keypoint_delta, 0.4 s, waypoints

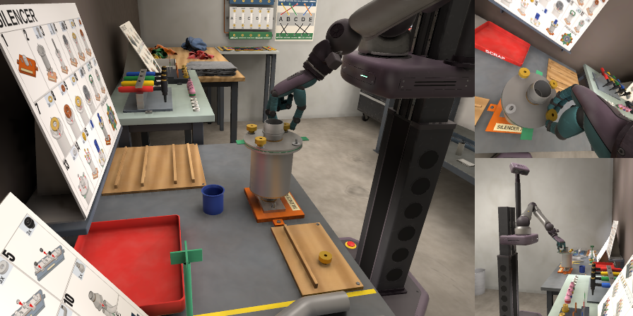R 125 273 785, 1 100 -1, -99 1 14, 18, tips 14 30 124, 24 62 125, 7 63 125, -10 40 61, -21 39 55. Base. Camera 469, 1 42 91, 100 -2 0

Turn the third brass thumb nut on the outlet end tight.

R499499501483499497515499502t502514496i499493498m500493497r500501496l500501497 B500500500
